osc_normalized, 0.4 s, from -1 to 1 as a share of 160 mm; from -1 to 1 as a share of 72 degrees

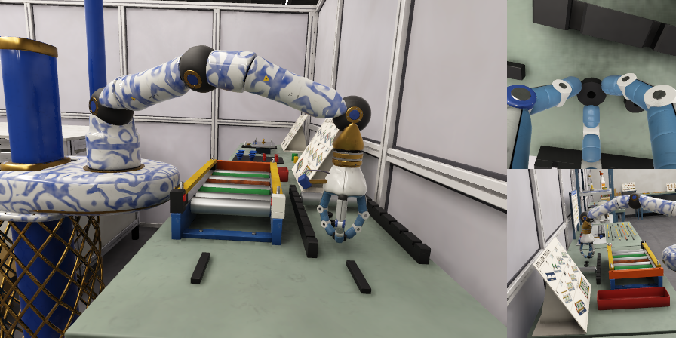R 657 -212 34, 1 1 -100, 29 96 1, 24, tips 0 -20 146, 18 10 146, -17 10 146. Base. Camera 486 -837 286, -3 98 -19, 100 4 4

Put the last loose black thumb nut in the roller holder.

[-0.001, 0.004, -0.070, 0.000, 0.000, 0.000, 0.88, 0.000, 0.000, 0.000, 0.000, 0.000, 0.000, 0.000, 0.000, 0.000, 0.000, 0.000, 0.000]
